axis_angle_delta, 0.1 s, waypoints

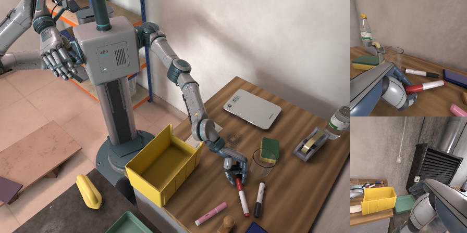R 424 -182 1248, 35 37 -86, 92 -30 24, 93, tips 15 -10 122, 21 103 119, 4 105 123, -13 105 119, -28 101 98. L 867 201 912, 68 -24 -69, -39 -92 -7, 5, tips 17 -30 122, 15 -65 122, 6 -36 87, -8 -31 78, -18 -32 70. Camera 1156 -205 1734, -60 31 -74, 45 89 1

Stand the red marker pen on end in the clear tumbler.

right position: 0.0 0.0 0.1
left position: 0.0 0.0 -0.1; rotation: 0.86 0.44 0.26 0.1; gripper: 0.7; thumb: -0.2 0.1 0.0; index: 0.0 -0.1 0.1; ring: 0.0 0.0 0.0; little: 0.1 0.0 0.1
